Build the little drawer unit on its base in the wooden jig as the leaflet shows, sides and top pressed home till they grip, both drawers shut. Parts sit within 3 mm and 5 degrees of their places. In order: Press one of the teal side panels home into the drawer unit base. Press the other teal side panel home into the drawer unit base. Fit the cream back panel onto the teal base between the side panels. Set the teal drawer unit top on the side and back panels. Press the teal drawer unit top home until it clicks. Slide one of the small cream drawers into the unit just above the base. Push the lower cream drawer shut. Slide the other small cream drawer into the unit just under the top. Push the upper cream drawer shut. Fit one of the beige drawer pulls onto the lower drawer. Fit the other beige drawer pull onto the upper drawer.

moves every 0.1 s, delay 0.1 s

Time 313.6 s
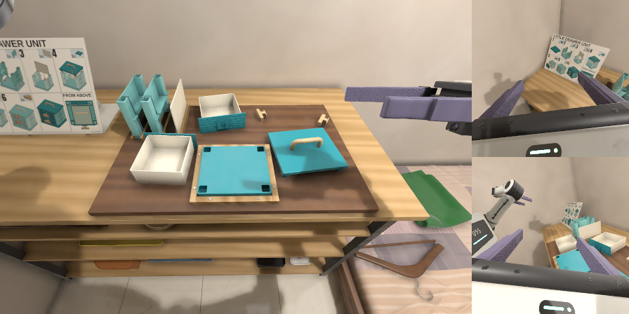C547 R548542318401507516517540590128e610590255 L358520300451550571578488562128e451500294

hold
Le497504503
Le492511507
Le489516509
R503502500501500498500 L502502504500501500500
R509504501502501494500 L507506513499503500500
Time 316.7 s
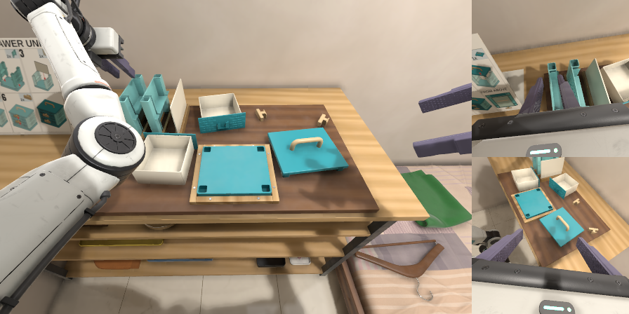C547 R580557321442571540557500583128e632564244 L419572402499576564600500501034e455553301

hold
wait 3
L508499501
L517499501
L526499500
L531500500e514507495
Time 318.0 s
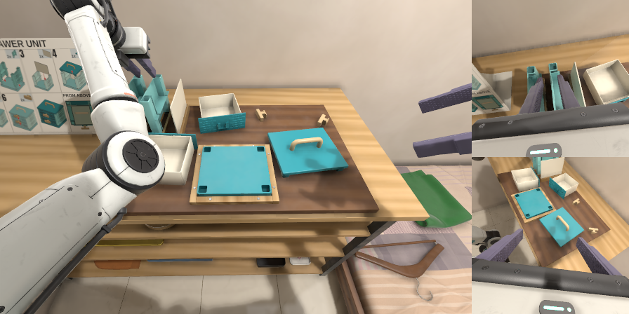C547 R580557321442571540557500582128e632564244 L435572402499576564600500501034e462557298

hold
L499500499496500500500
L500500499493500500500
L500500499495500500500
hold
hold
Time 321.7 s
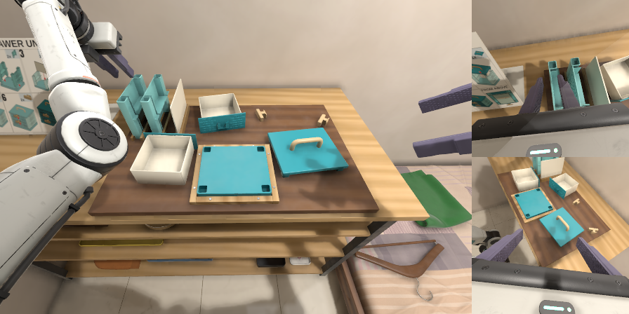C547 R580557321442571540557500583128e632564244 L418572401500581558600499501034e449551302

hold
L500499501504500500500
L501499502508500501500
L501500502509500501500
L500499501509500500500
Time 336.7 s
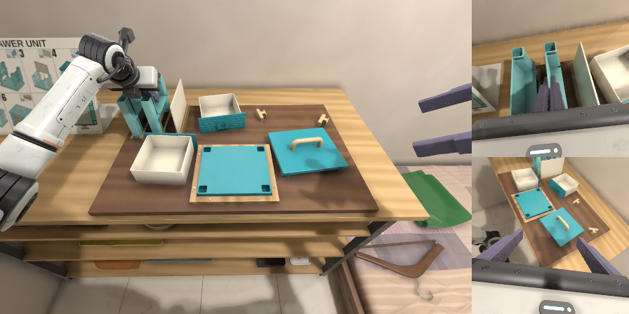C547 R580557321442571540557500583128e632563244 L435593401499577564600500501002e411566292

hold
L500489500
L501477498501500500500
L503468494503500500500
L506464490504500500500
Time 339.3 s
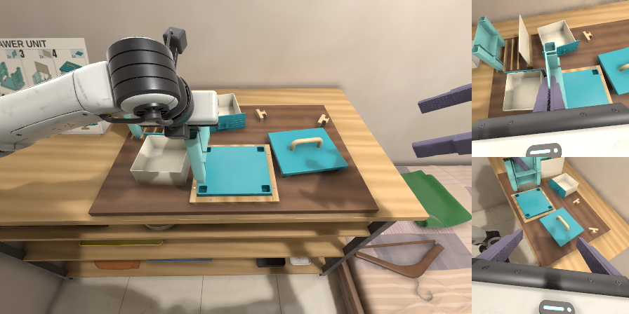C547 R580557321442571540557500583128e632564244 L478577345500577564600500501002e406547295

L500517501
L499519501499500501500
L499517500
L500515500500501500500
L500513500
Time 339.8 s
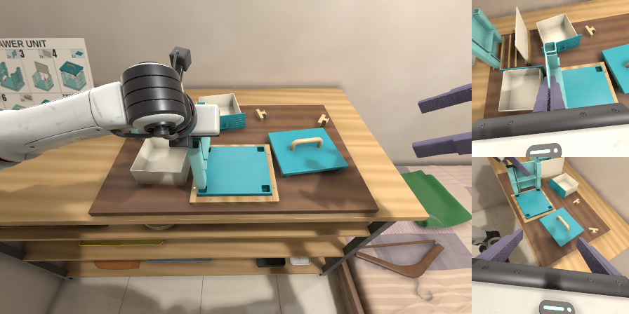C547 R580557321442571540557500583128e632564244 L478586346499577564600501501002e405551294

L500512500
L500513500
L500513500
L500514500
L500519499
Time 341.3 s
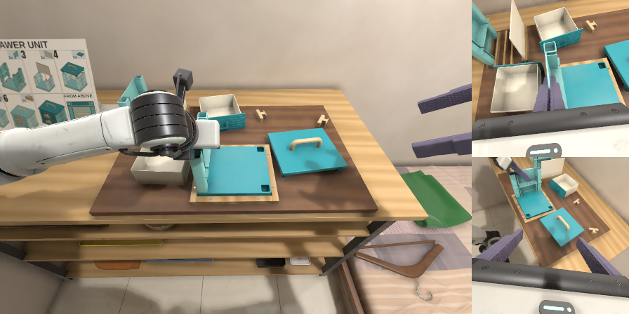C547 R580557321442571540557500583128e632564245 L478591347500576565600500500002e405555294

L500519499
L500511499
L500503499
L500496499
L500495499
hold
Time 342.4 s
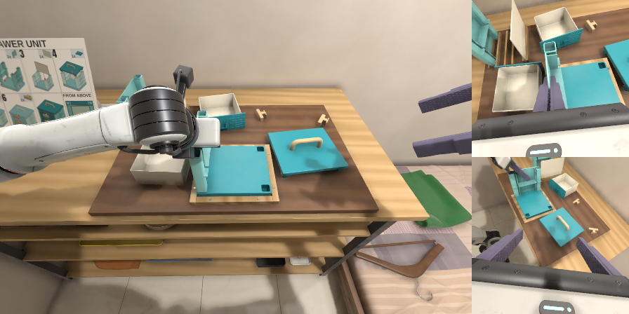C547 R580557321442571540557500582128e632564244 L478591346500577564600500501002e405554293

hold
hold
hold
L500501500
hold
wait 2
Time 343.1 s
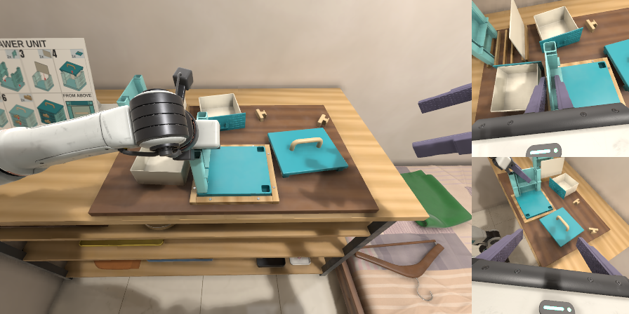C547 R580557321442571540557500582128e632564244 L478591346500577564600500501020e405554293

hold
L500499500
L500490500
L500479500
L500468500
L498461501
L486462502498498501500e495469502
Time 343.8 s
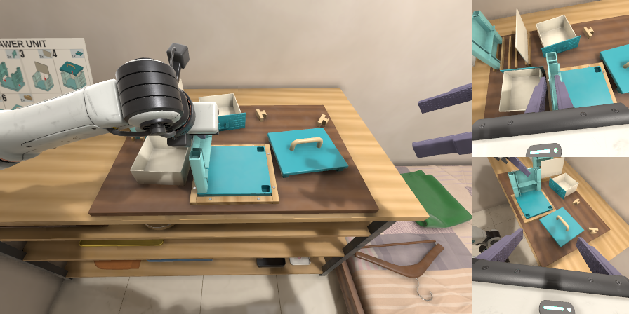C547 R580557321442571540557500582128e632564244 L477578346500577564600500501020e406548295

L471466504497496500500e481465493
L458473506496495499500
L450483507496494500506
L447493507497495500500
L446499508498496500510
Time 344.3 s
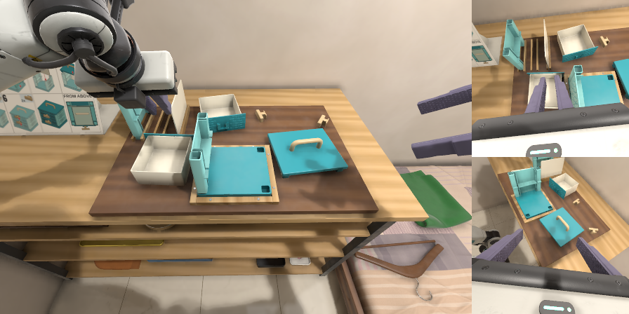C547 R580558321442571540557500583128e632564243 L451566350494581558599500510020e391538286

L444503508498496500500
L444503508499496500514
L445504507499496500500
L445504507498496500500
L445505507498496500500
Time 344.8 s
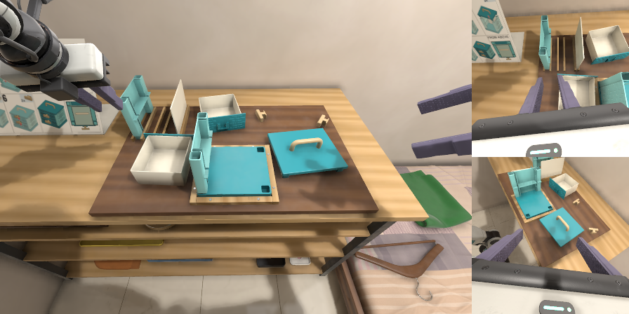C547 R580557321442571540556500583128e632564243 L423568354491583555599500517034e377540270

L445505507499497500500
L445506507499497500500
L446506507499497500500
L448506507499498500500
L452506506499498500500
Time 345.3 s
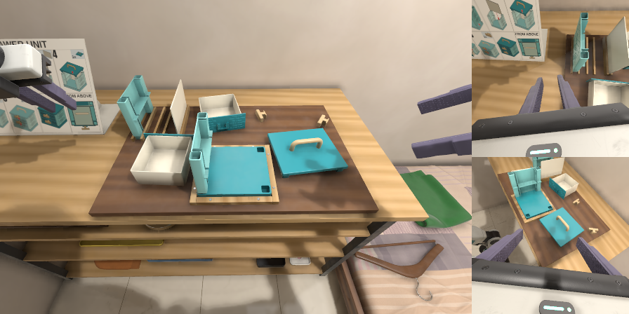C547 R580557321442571540557500583128e632564243 L393571358489584552598500521034e370540259

L463505505
L475503503500499500500
L487501501
L496500500500499501500
hold
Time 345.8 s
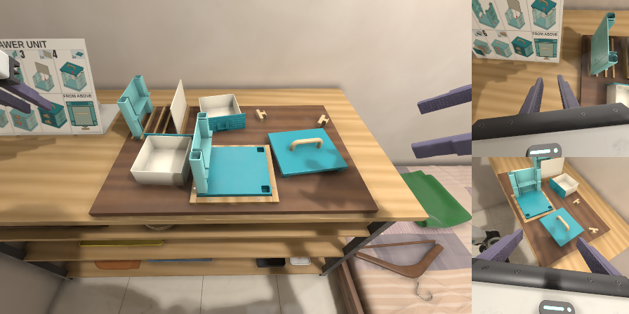C547 R580557321442571540557500582128e632564243 L381573359488585552597500523034e369540256

hold
hold
B501500499
B506500489
B516500472
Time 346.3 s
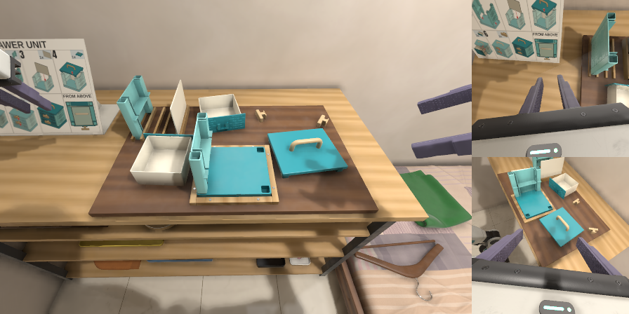C547 R580557321442571540557500582128e632564244 L381572359487585552597500524034e369540257

R501501501 L502501502 B525499456
B531498446
R501501500 L501500502 B532498445
B527499452
L500500499 B519500467
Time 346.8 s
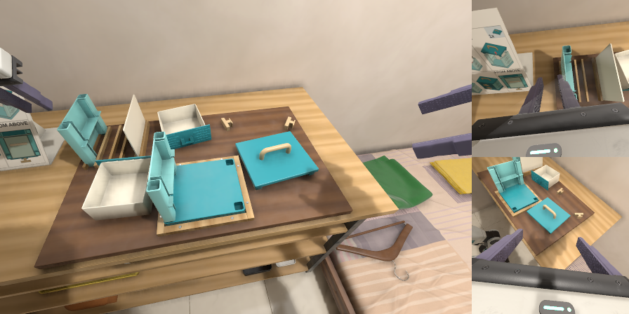C547 R581558321442571540557500582128e632564243 L381573360487585551597500524034e369540257

B508500485
R499499500 L498499497
R499499499
hold
hold
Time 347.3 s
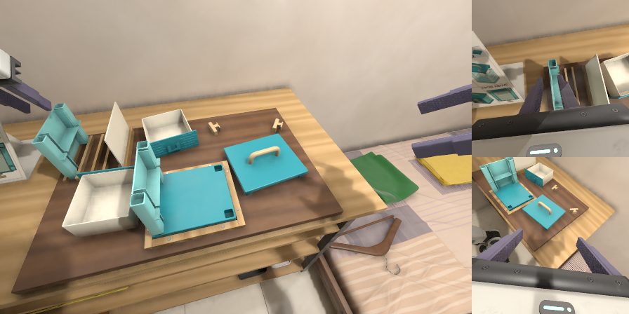C547 R580558321442571540557500582128e632564243 L381572359487585552597500524034e369540256

hold
R500500500
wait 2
L500508500
L500517500500500500497
L500524500
L500528500
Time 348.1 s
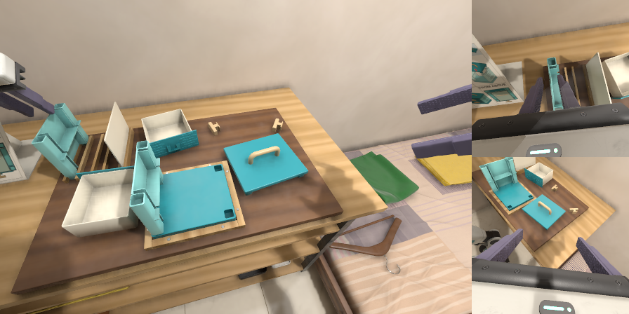C547 R580558321442571540557500583128e632564243 L381577359487585552597500524034e369542255

L500530500
L499529499
L499524499500500500491
L500518500
L500510500
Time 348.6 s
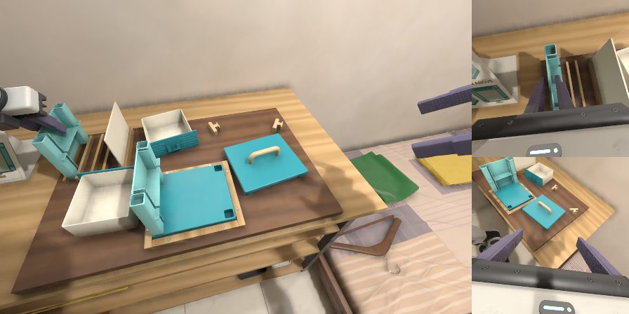C547 R580558321442571540557500583128e632564243 L381592359487585551597500524022e368545253

hold
hold
L501499500500500500478
hold
L500500500
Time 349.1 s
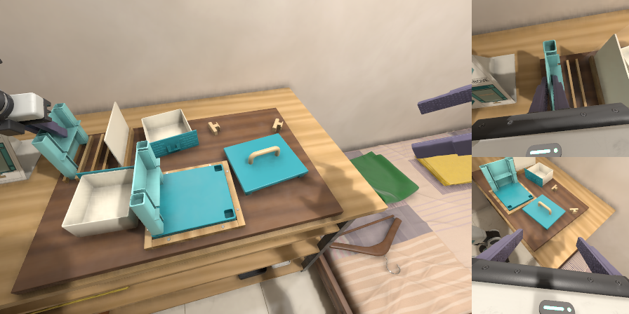C547 R580558321442571540557500583128e632564243 L381594359487585552597500524002e368545253

hold
hold
hold
L501489500
L502477500500501500500
L508468501499504500500
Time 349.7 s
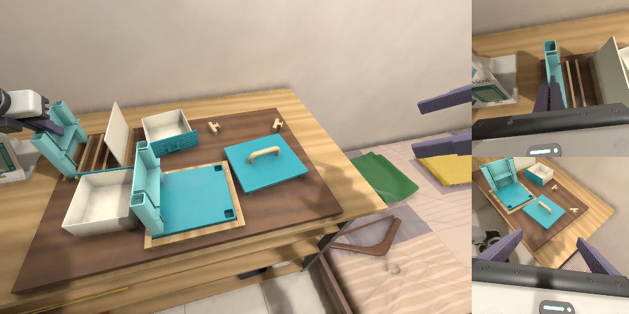C547 R580558321442571540557500582128e632564243 L381589359488585552597500523002e368544253

L513463501498507499500
L518455501498510499500
L524450500497513500500
L528448500497516500500
L533451501498519500500
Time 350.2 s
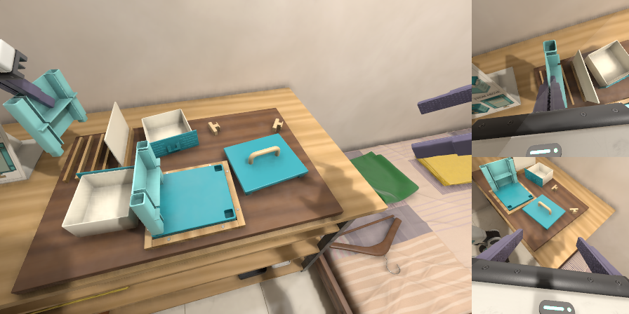C547 R580558321442571540557500582128e632564243 L394561359501587549600500497002e372539262

Re500500500 L541458500500525500500e511485519
L550467499502531500500
L558481498504536498500
L563493498505540497500
L564498497505541496500
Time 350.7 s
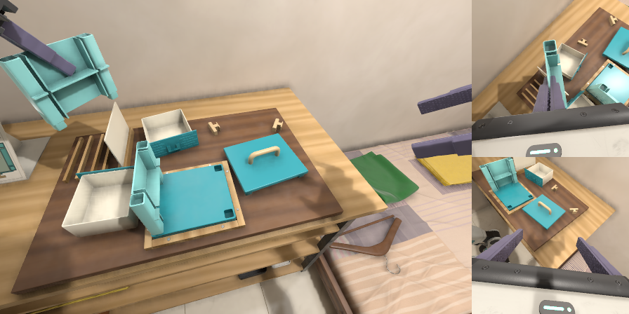C547 R580558321442571540557500582128e632564243 L421549358530585544582500442002e378535272

L564499495504542495500
L563501492503542494500
L562504489502542495500
L559507484502543496500
L555511480501543497500
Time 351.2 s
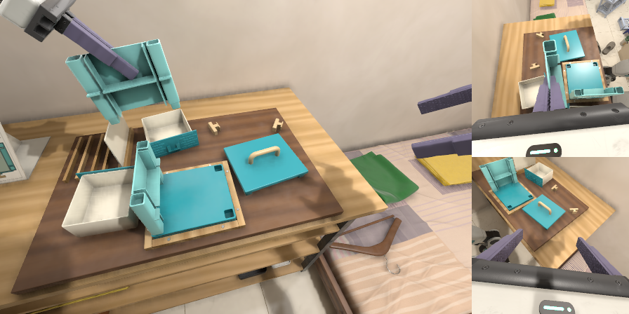C547 R580558321442571540557500582128e632564243 L456550352561579508513500401002e393538288

L550515476500543499500e542496528
Re500500500 L547519472501543501500e541488523
L543523469502542503500e539483518
L539525467502541503500e539482515
L535527466503541503500e539484512
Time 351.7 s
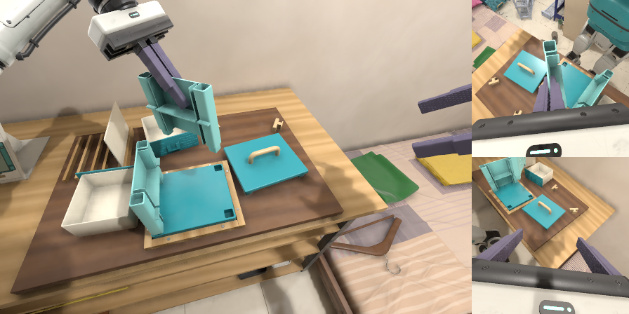C547 R580557321442571540557500582128e632564243 L484563334542580458430500429002e416531300

L532528467504540503500e542486511
L528525472504535502500e539489508
L523521478504529501500e531492504
L515519486503519500500e520494502
L508517493501509500500
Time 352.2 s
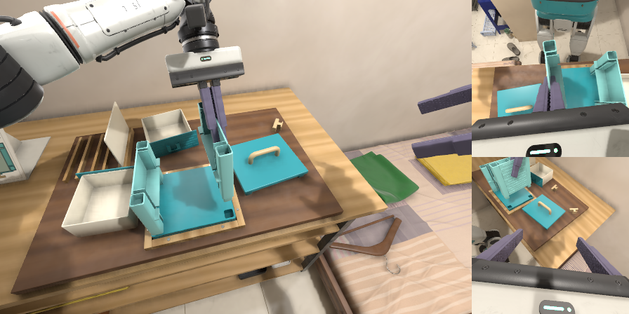C547 R580558321442571540557500582128e632564243 L496575322514584448404500474002e434526303

L503510498500503500500
hold
hold
L500509500501500500500
L499518500
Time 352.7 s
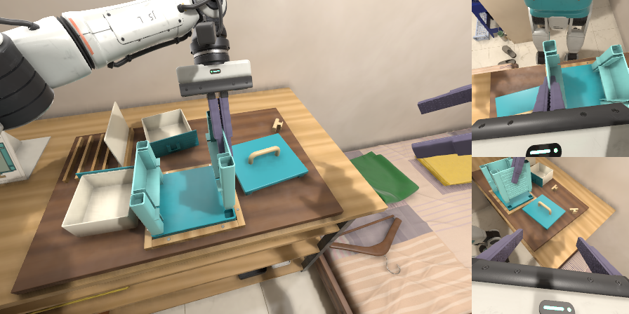C547 R580557321442571540557500582128e632564243 L497580322513585448403500476002e435527303

L499520500
L500517501
L500514501
L500513500
L500513500
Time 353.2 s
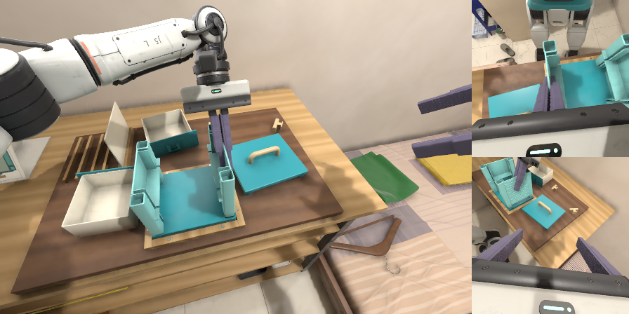C547 R580557321442571540557500582128e632564243 L496589322513585449403500477002e434532304

L500513500
L500514500
L500515500
L500521500
L500526500
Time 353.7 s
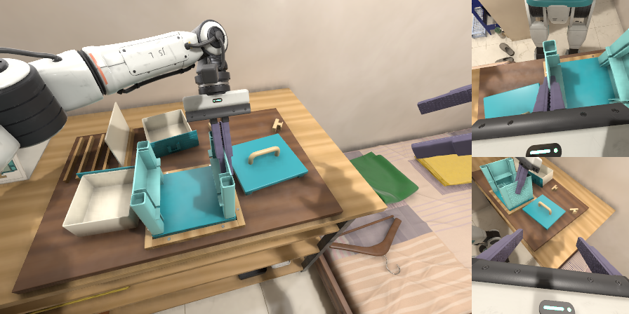C547 R580558321442571540557500582128e632564244 L497592323512585448403500477002e435534305

L499527500500500500500
L499527500
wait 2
L499518500
L499510500
L499502500
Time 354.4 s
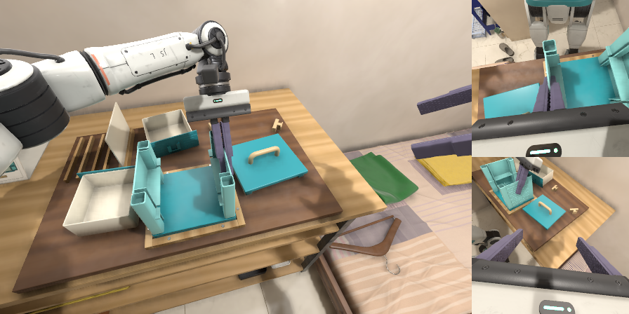C547 R580558321442571540557500583128e632564244 L496592322512585448403500477002e435534304

L499495500
L500493500
hold
hold
hold
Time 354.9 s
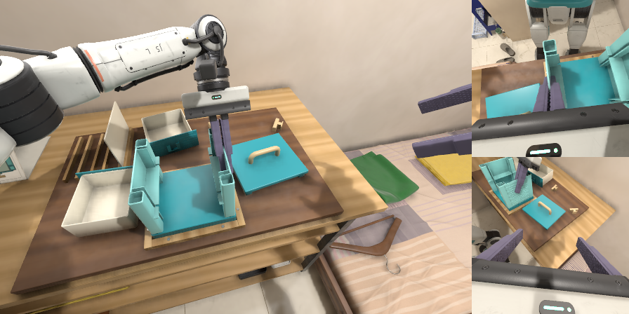C547 R580557321442571540557500582128e632564243 L497590322513585449403501477002e434534304

L499503500
L499505499500500501518
L500504499
L500501500
hold
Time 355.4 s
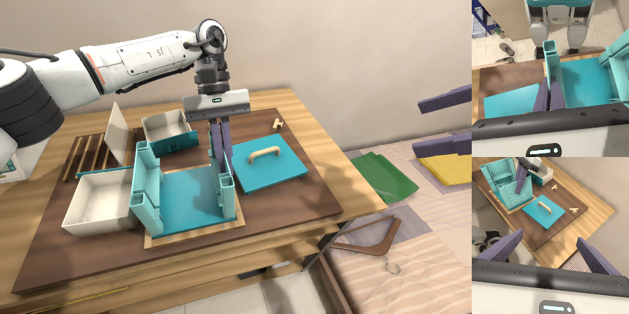C547 R580557321442571540557500582128e632564243 L496592322512585448403500477020e434534304

hold
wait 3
L500498500
L500489500
L500478500e500487499
L500467500e501480498
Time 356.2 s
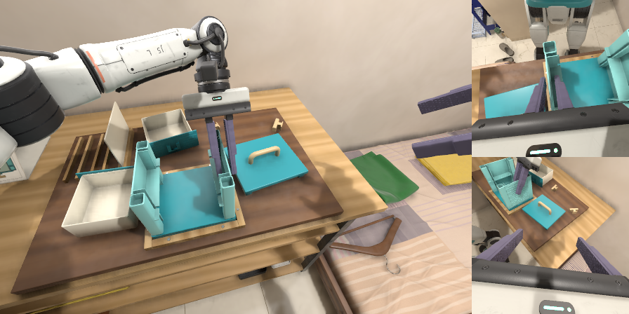C547 R580557321442571540557500583128e632564243 L496587322512585449403500477020e434531304

L499460500500498500500
L492460502500489500500
L483462505500478500500
L475464508500469499500
L471467511499462499504
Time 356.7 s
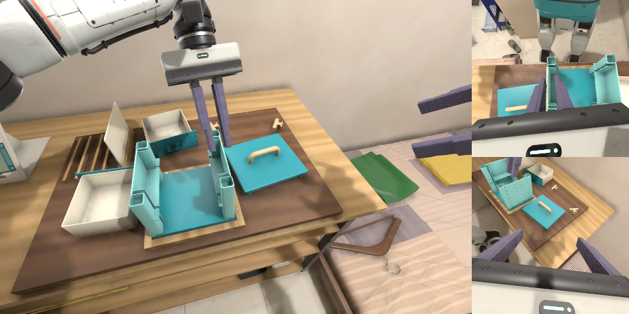C547 R580557321442571540556500583128e632564243 L491567323524585454411500454020e420521300

L468476516499459500500e444489475
L468486520499458500508e448492472
L468494522499458500500e453496470
L467498524500458500504
L467501525500458500500
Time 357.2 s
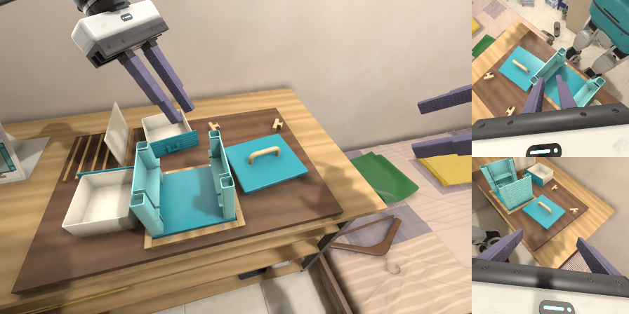C547 R580558321442571540556500583128e632564243 L474558334550585485471500404033e392517284

L466502525500458499503
L464505525500458499500
L462507525500458499500
L461510524500458499500
L460512523501458499500e486498478
